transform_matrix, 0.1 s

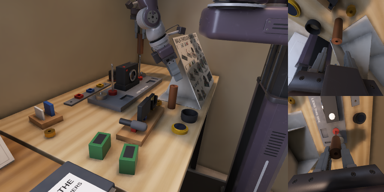R 441 -134 246, 0 -1 -100, 100 -9 0, 29. L 208 70 139, -44 -27 -85, 50 -87 2, 48. Base. Camera 86 725 331, 32 -86 -40, -93 -37 5
right matrix: 0.090 0.996 -0.002 0.441 0.996 -0.090 -0.010 -0.134 -0.011 -0.001 -1.000 0.246; gripper: 0.029
left matrix: 0.742 0.501 -0.445 0.208 0.420 -0.865 -0.274 0.070 -0.522 0.017 -0.853 0.139; gripper: 0.048
base: 0.000 0.000 0.000

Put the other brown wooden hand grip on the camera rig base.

right matrix: 0.089 0.996 -0.001 0.441 0.996 -0.089 -0.009 -0.133 -0.009 0.000 -1.000 0.241; gripper: 0.000
left matrix: 0.742 0.501 -0.445 0.208 0.420 -0.865 -0.274 0.070 -0.523 0.016 -0.852 0.139
